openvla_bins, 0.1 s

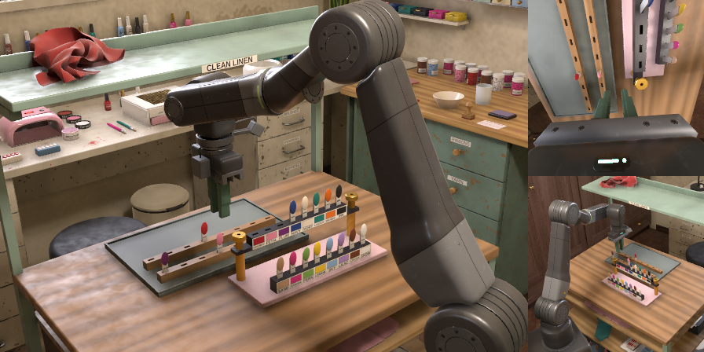R -84 62 1283, 3 92 39, 58 30 -75, 19. Base. Camera 706, -3 -92 -39

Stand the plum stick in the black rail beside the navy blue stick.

112 136 127 128 128 128 45 128 128 128
